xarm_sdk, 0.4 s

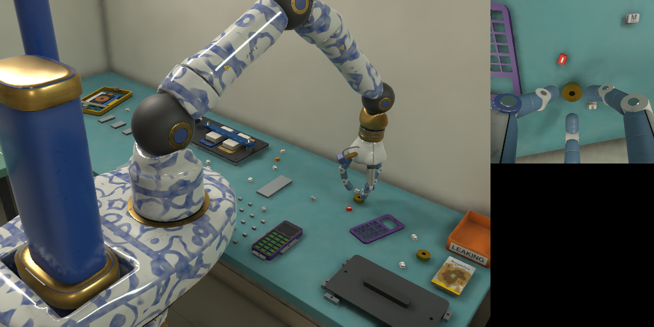R 546 -184 844, 0 1 -100, 72 69 1, 38, tips 0 -27 147, 24 13 146, -23 13 147. Base. Camera -438 -591 1516, 67 54 -51, 64 -77 2
arm.set_servo_cartesian([545.9, -184.5, 844.3, 179.6, -0.6, 133.8])
arm.set_gripper_position(228)
arm.move_thumb(0.0, -27.0, 146.6)
arm.move_index(23.5, 13.3, 146.2)
arm.move_middle(-23.5, 13.5, 147.0)
base.move(0.0, 0.0, 0.0)

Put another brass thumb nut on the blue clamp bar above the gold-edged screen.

arm.set_servo_cartesian([545.1, -184.8, 833.0, 179.6, -0.3, 133.6])
arm.set_gripper_position(229)
arm.move_thumb(0.0, -26.9, 145.9)
arm.move_index(23.6, 13.2, 146.2)
arm.move_middle(-24.0, 13.4, 146.4)
base.move(-0.1, 0.0, 0.0)
